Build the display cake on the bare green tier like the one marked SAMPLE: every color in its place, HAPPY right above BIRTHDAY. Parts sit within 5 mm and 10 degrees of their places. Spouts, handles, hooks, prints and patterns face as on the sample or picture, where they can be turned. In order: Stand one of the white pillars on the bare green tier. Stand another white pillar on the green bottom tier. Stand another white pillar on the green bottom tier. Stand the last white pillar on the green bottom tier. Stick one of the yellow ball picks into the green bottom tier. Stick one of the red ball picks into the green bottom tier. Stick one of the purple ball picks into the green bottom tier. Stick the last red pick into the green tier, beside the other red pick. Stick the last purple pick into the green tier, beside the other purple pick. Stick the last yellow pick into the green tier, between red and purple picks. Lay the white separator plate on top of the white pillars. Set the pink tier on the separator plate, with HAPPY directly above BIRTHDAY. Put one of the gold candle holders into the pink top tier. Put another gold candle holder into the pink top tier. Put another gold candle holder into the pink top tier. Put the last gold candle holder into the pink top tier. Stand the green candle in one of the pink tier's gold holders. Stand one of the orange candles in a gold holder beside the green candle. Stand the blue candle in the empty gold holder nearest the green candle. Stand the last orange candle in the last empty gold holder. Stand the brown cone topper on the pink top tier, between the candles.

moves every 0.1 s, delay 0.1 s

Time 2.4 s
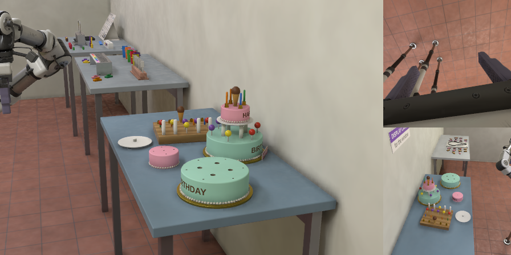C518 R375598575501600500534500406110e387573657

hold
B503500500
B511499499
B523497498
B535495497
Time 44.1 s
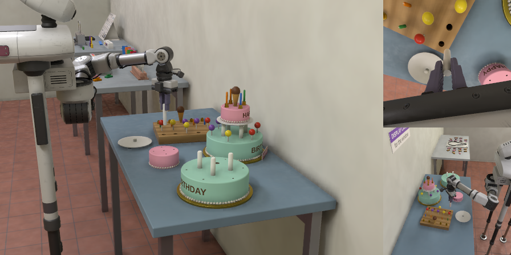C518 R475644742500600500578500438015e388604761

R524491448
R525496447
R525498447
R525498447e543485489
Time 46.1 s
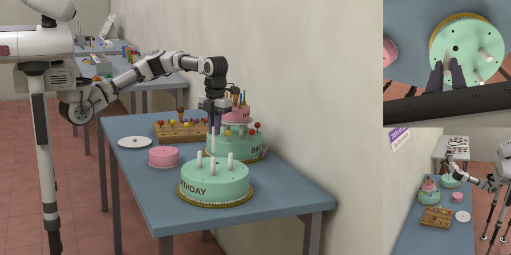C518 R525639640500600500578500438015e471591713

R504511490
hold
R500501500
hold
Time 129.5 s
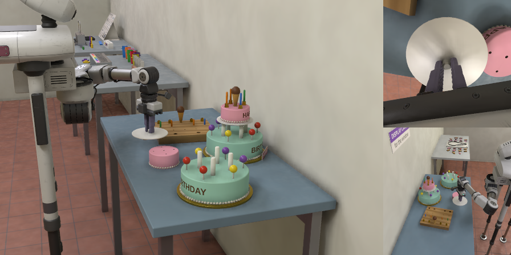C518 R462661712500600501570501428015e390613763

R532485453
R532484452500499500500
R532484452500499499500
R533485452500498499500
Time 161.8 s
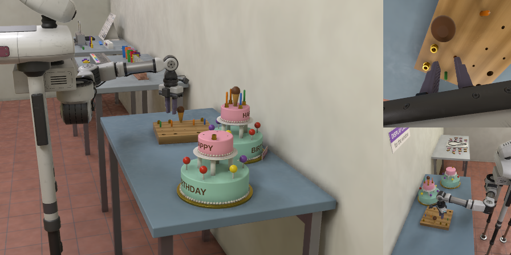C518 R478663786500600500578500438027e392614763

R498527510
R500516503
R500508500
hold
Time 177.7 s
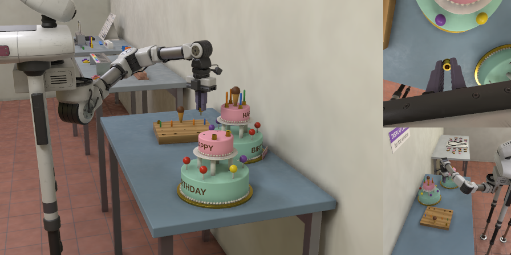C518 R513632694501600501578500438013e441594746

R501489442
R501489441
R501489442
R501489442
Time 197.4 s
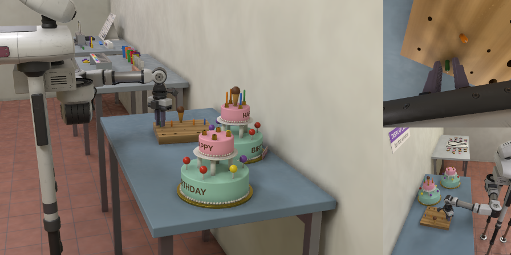C518 R467673775500600501578501438013e378619761

hold
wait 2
R500494500
R500484500
R501470500
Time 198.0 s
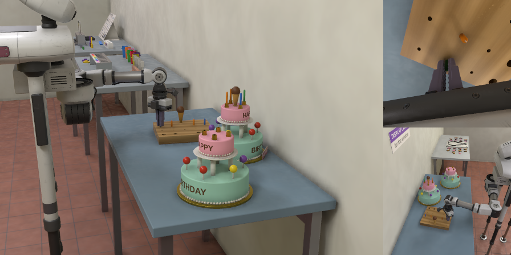C518 R467673775500600501578501438007e378618761

R501458499
R503452491
R508453477
R513460463
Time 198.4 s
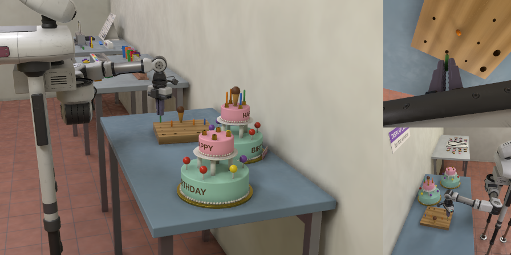C518 R467658774500600501578501438007e379611761

R516471454
R517480448
R518485445
R518487445
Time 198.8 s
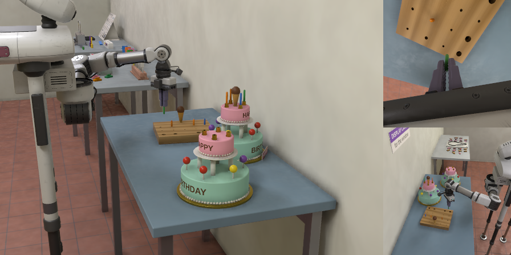C518 R473645757500600501578501438007e385603760

R519488445
R519488445
R519487445e532481494
R518487445e532480492
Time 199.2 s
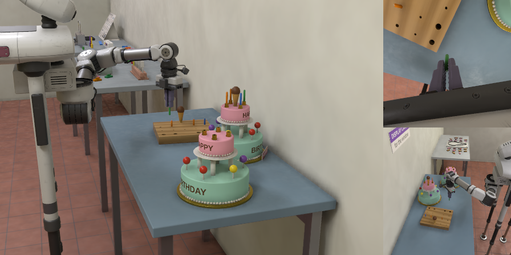C518 R481640735500600501578501438007e396597759

R518487445e536480489
R519488444e542492491
R519487445e547499491
R519487445
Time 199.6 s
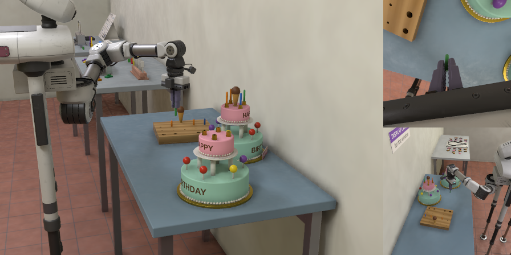C518 R488635713500600501578501438007e411590755

R518487445
R519487444e549496480
R518488445e550500478
R519488446e545494473
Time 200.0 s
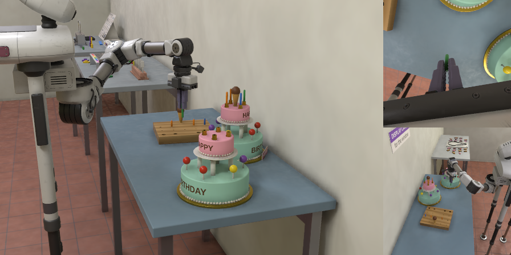C518 R496630691500600501578501438007e430587748

R518488445e545494468
R519487444e546500466
R519488445e543499463
R519488446
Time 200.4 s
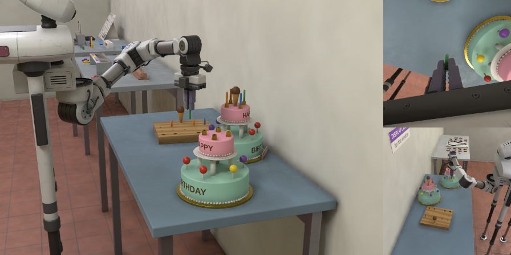C518 R504625668500600501578500438007e449586736

R518487445
R518487444e536501454
R519488445e535505452
R519489445
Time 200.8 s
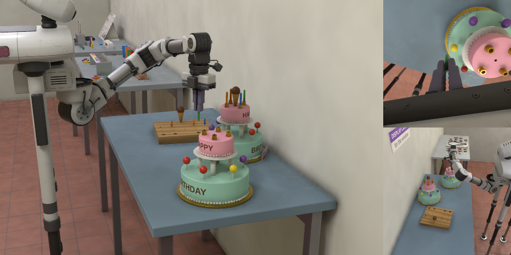C518 R511619647500600501578500438007e464584719

R519488445
R517491447
R516495452
R513502462
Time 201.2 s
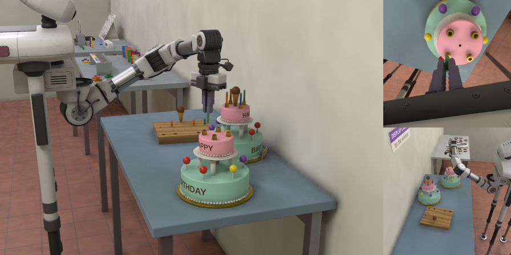C518 R519615625500600500578500438007e474584697

R509508475
R505510488
R502506496
hold
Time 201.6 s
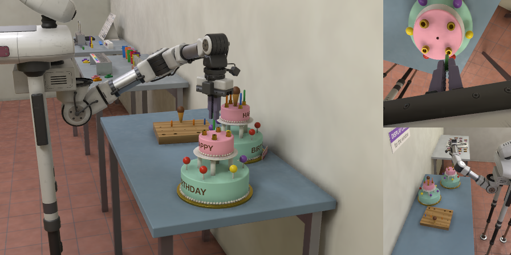C518 R523617613500600500578500438007e477585686

hold
R500503500
R501505499
R501506499
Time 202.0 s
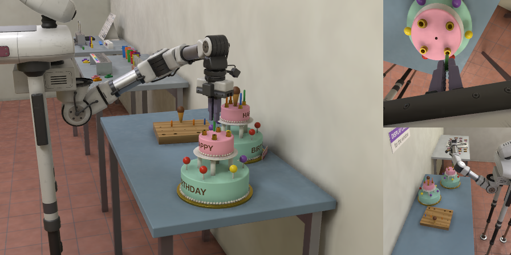C518 R523618613500600500578500438007e477585686

R500505499500500499500
R500505500
R500504501
R500504501
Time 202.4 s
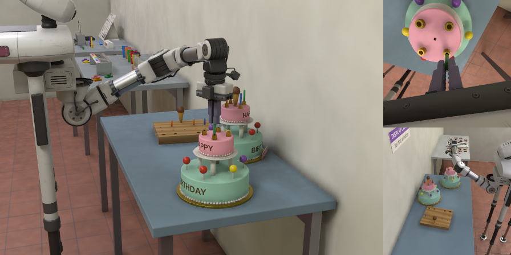C518 R523620613501600500578499438007e478586687

R500505500
R500507499
R500509500
R500511500
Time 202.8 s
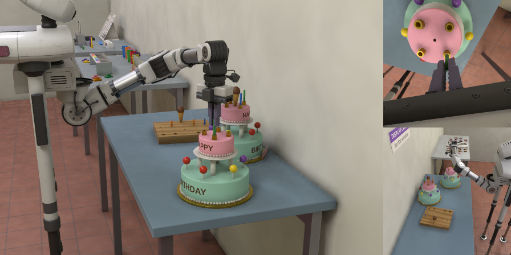C518 R523622613501600500578499438007e478587687

R500511500
R500509500
hold
hold
R501501500500500500500
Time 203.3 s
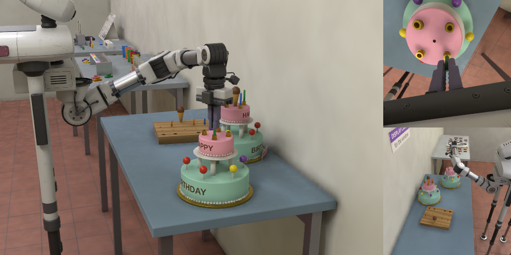C518 R523624613502600500578498438007e478588688

hold
hold
hold
R500500500
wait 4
R500500500500500500513
hold
hold
hold
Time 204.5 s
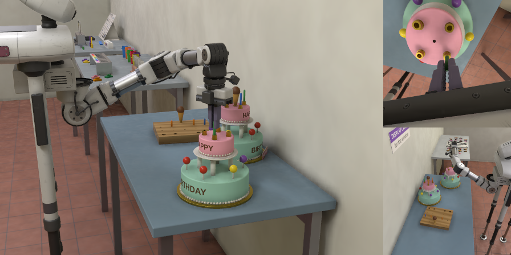C518 R523624613502600500578498438007e478588688

hold
hold
R500496500
R500489500501500501500
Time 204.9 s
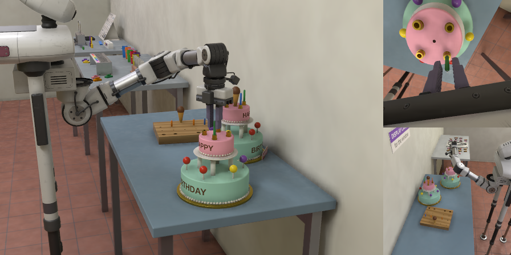C518 R523624613502600500578498438020e478588688

R500477502
R499464507
R498464521
R496477538
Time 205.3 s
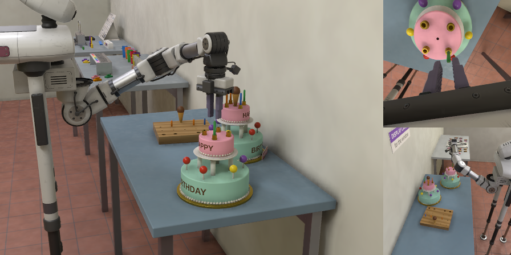C518 R523613615501600500578500438020e477584686

R496495552
R496507557
R495514557
R494516556
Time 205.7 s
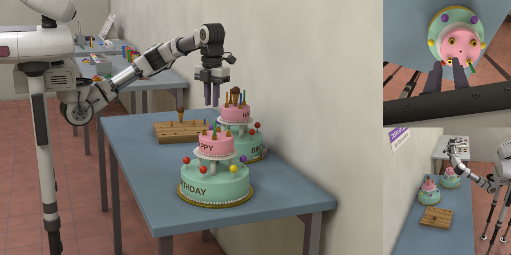C518 R521612635501600501578499438020e472583701

R494517556
R495517557500500501500
R495517557
R495516556
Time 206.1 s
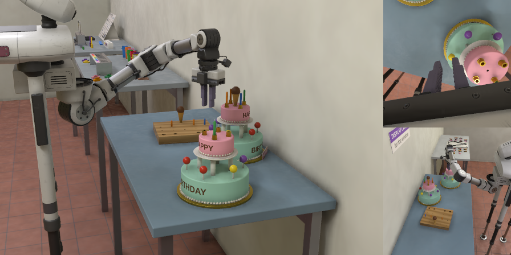C518 R518618657501600500578499438020e465587720

R494516556
R495516556
R495517556
R495517556
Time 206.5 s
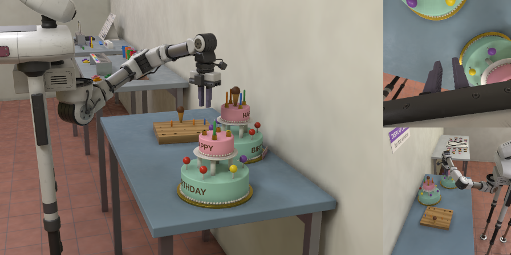C518 R516625680501600500578500438020e454593736

R494517556e470511527
R494517556e465500523
R495516556e465499520
R495516556e470505518
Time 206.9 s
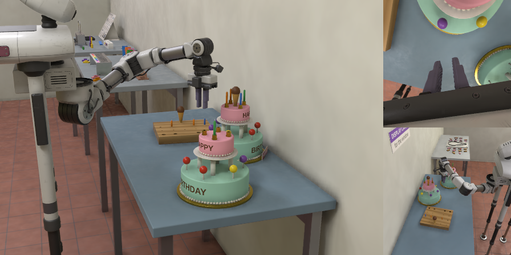C518 R514632702500600501578500438020e442598747

R495517556
R495517556
R495517556e475506512
R495516556e475497508
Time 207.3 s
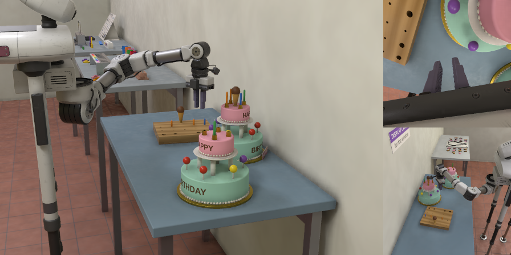C518 R511638725500600500578500438020e431601754

R494516556e479499507
R494516556
R495517556
R495517556
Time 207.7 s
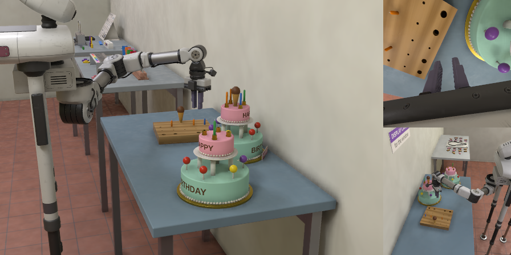C518 R509645747500600501578500438020e422602757

R495517556
R495518555
R495523553
R495530548
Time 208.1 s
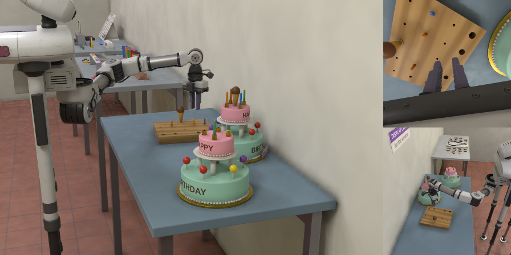C518 R507652769500600500578500438020e419607759

R496537537
R498542522
R499539510
R500530503
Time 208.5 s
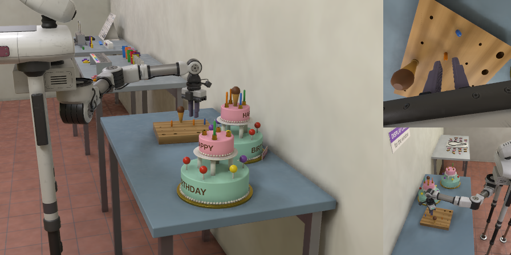C518 R505667782500600501578500438020e418615761

R500517501
R500508499
hold
hold
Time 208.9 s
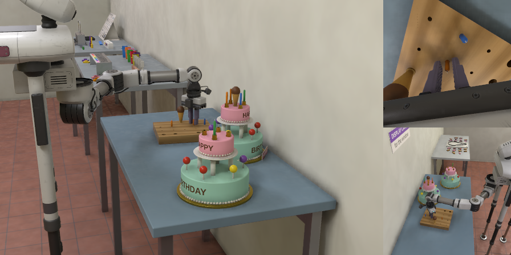C518 R505673783500600501578500438020e418619762

hold
R500499500500500500480
hold
hold
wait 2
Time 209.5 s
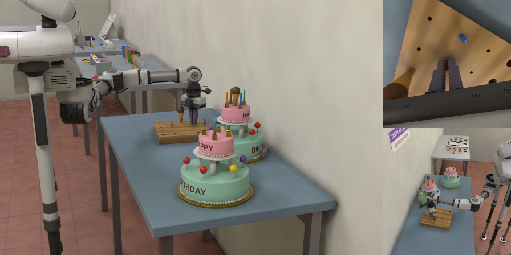C518 R505673783500600501578500438007e418619762

hold
R500495500
R501485500
R501471500
R500459499
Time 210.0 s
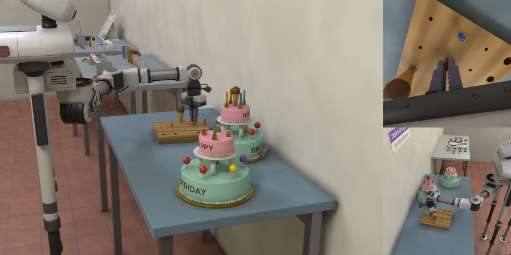C518 R505669783500600501578500438007e418618761

R501453493
R502453480
R504459466
R504469455
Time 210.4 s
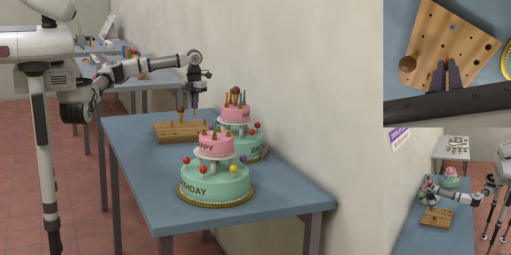C518 R506652778500600501578500438007e419609760

R504478448
R505484445
R506486444
R506488443
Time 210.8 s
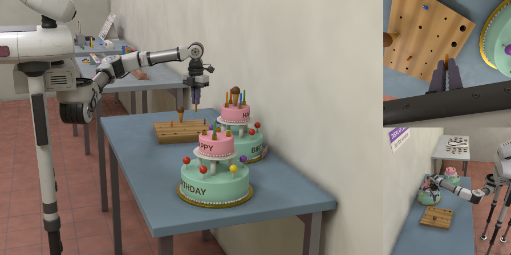C518 R508643757500600502578501438007e419603758

R506487443
R505487444
R506487444
R507488444
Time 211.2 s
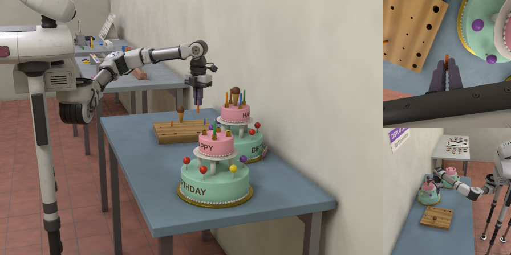C518 R510638735500600501578501438007e424599755

R508488444
R509487444499500500500
R509486444
R510487444
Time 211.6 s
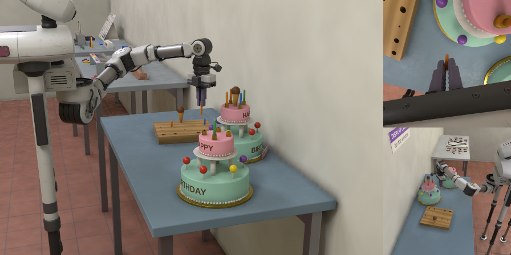C518 R514633712500600501578500438007e433594750

R510488444
R511488445
R511487445
R512487445
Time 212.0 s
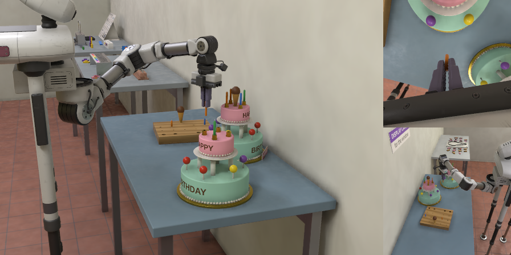C518 R518628690500600501578500438007e445589741

R512487444
R512488444e527487463
R513488445e531496462
R513487446e533503461
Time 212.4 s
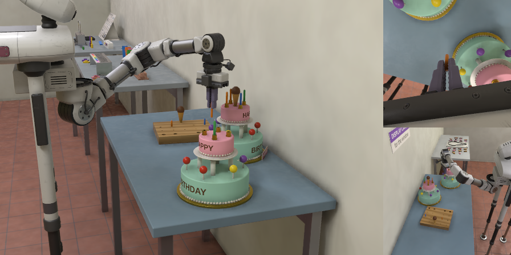C518 R523623668500600501578500438007e457585728

R513488445e531503458
R513488445
R513488445
R513488445
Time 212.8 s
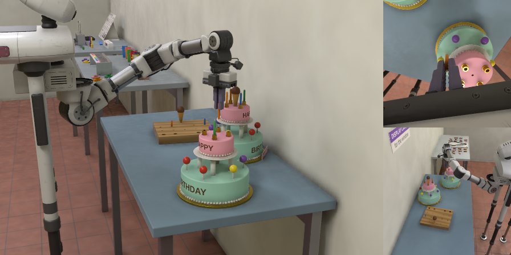C518 R529617646500600500578500438007e469585711

R513491447
R512495452
R509502462
R506509476
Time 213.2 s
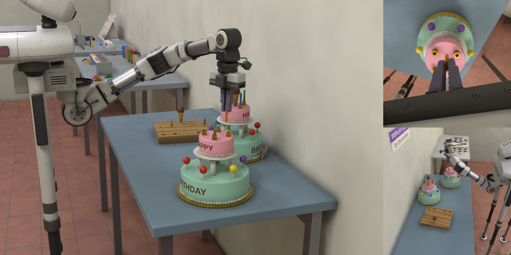C518 R534614625500600500578500438007e476584690

R503510488
hold
R500501499
hold
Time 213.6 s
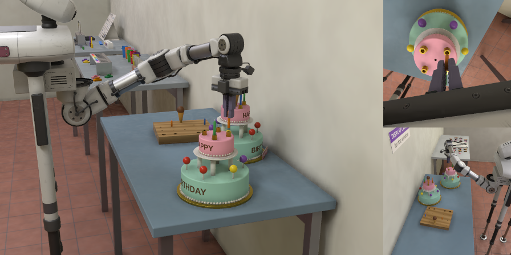C518 R535617621501600500578500438007e478586685

hold
R500503500
R500506500
R500507500
R500506500
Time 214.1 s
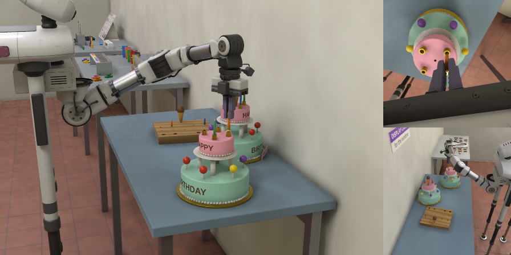C518 R535619621501600500578500438007e478586685

R500505500
R500504500
R500504501
R500505501
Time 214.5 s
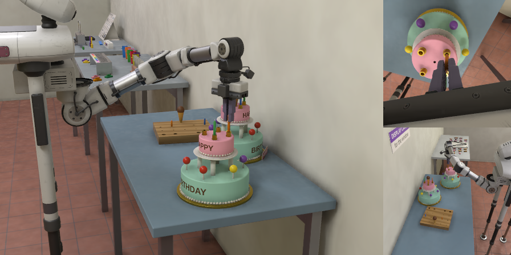C518 R535620621501600500578500438007e478587686

R500507500
R500509500
R500510500
R500511500500500500500
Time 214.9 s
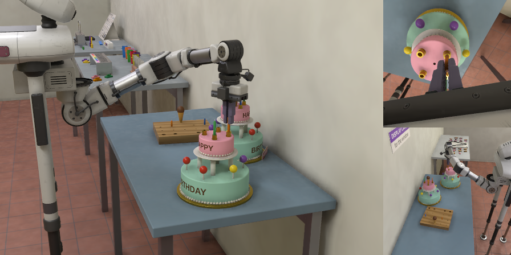C518 R535623621501600500578499438007e479588687

hold
hold
R501506500
hold
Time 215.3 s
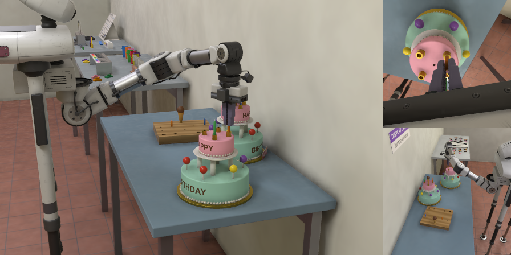C518 R535624621501600500578499438007e479588688

hold
R501501500500500500500
hold
hold
hold
R500500500
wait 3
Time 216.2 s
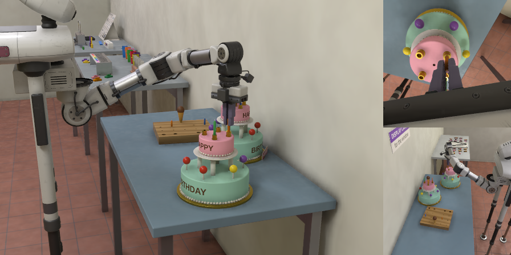C518 R535624621501600500578499438007e479588687

hold
R500500500500500500513
hold
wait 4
R500496500
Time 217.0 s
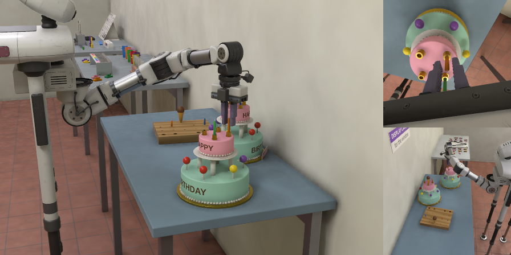C518 R535624621501600500578499438020e479588687

R500489500
R500477503
R499465508
R495465521
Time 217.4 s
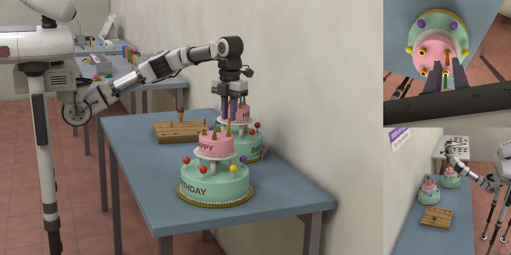C518 R535618622501600500578499438020e478587686

R491478537
R489495551
R488507556
R487513555
